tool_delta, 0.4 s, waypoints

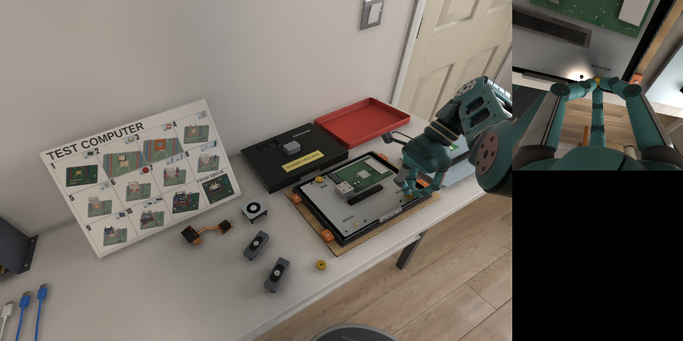R 334 505 432, 1 100 0, 98 -1 20, 8, tips 0 -11 152, 11 6 154, -11 6 154. Base. Camera 559, -9 67 74, 99 13 0

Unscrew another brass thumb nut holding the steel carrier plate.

R499499499501500604498t500500500i499499498m501499499 B500500500
